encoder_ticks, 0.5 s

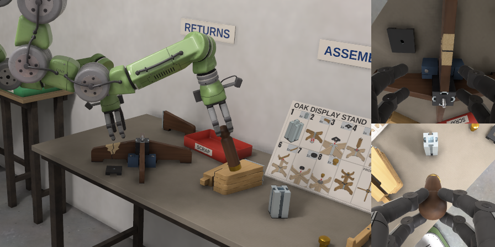R joints 30 -13 73 57 140 119 -128, 515 -451 286, 30 -17 -94, -54 -84 -2, 11, tips 19 -12 145, 18 14 145, -18 16 146, -18 -17 146. L joints -21 -31 56 76 150 104 47, 441 47 131, 22 -14 -97, 52 85 0, 67, tips 18 42 147, 18 -41 147, -18 -41 147, -18 41 147. Torso joints 827. Base. Camera -401 -1489 758, 57 76 -32, 81 -59 5
2393,1902,2881,2691,3638,3403,591,11,19,-12,145,18,14,145,-18,16,146,-18,-17,146,1812,1700,2680,2912,3759,3232,2579,67,18,42,147,18,-41,147,-18,-41,147,-18,41,147,827,0,0,2048

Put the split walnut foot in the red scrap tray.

2393,1901,2881,2692,3638,3403,591,0,18,-2,140,18,-5,136,-18,-6,136,-18,7,135,1867,1684,2656,2948,3820,3155,2559,68,18,42,147,18,-42,147,-18,-41,147,-18,42,147,827,0,0,2048
